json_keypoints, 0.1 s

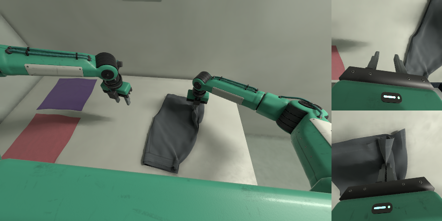R 630 -114 828, 0 0 -100, -12 -99 0, 3. L 517 250 980, 8 0 -100, -18 -98 -2, 44. Base. Head 6 54. Camera 128 8 1483, 58 6 -82, 10 -100 0
{"right": {"points": [630.0, -114.4, 948.3, 631.5, -103.2, 828.3, 628.9, -125.7, 828.3]}, "left": {"points": [506.7, 249.9, 1099.8, 511.2, 218.7, 979.6, 522.6, 281.8, 980.8]}, "base": [0.0, 0.0, 0.000], "head": [0.100, 0.950]}

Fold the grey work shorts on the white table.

{"right": {"points": [628.3, -129.4, 957.9, 631.2, -108.2, 839.4, 628.9, -128.3, 837.4]}, "left": {"points": [506.6, 250.0, 1099.6, 511.2, 219.0, 979.4, 522.6, 282.1, 980.7]}, "base": [0.1, 0.0, 0.000], "head": [0.099, 0.949]}
